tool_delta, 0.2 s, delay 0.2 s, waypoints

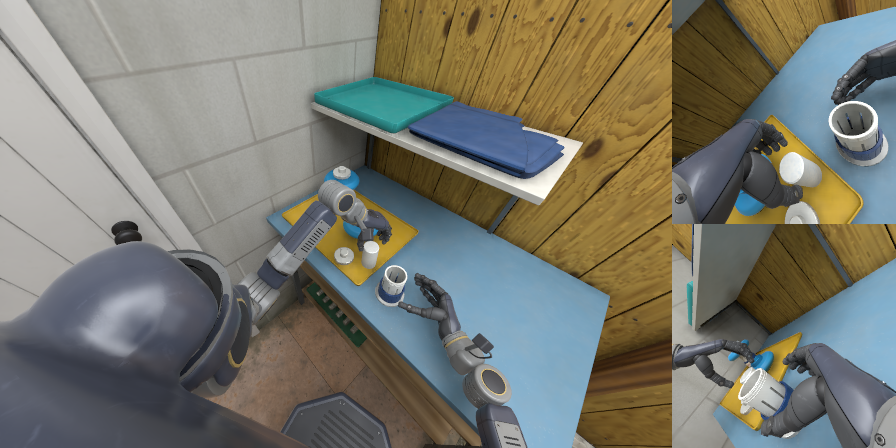R 207 568 293, -78 15 61, 61 0 79, 88, tips 15 -4 125, 21 98 126, 4 99 126, -13 99 122, -28 97 106. L 111 532 431, 0 100 0, -91 0 -41, 61, tips 15 -9 125, 21 -85 126, 4 -85 125, -13 -86 122, -28 -88 110. Base. Camera 647, 0 72 69, 100 0 0

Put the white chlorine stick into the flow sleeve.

R500501544499506500480t500511500i500490500m500489500r500488500l500489503 L499500523500500500467t500484499i500513500m500512500r500514500l500512500 B500500500
